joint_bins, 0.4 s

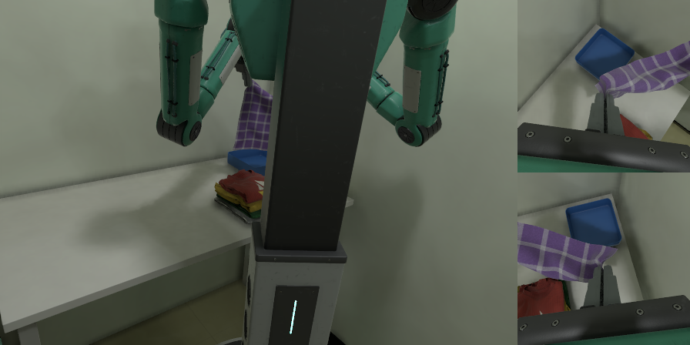R joints 23 24 -32 119 24 -92 14, 566 -135 364, 49 19 -85, 47 -88 7, 2. L joints 19 5 -27 121 9 -104 4, 548 75 401, 50 -19 -84, -46 -89 -7, 2. Torso joints 920. Base. Camera -744 168 603, 92 -11 -38, -9 -99 9

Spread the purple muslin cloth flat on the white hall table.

128 128 128 128 128 128 128 0 128 128 128 128 128 128 128 0 128 128 128 129
